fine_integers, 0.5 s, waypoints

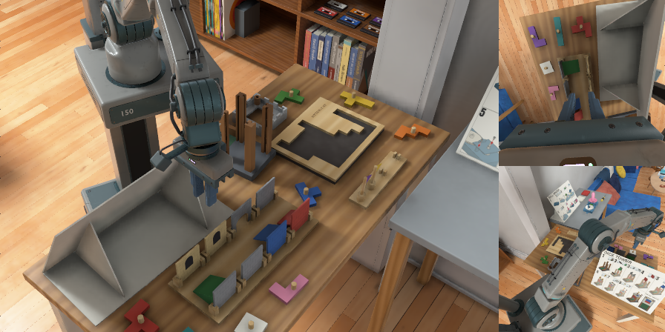R 688 -53 266, 0 -1 -100, -94 -35 1, 24. Base. Camera 1383 -311 1079, -63 32 -71, 44 90 1
68762,-5324,26582,25739,-17904,-2,2397,0,0,0

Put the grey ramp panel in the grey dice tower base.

76192,-5149,17129,26280,-17143,11,2397,-1,0,0
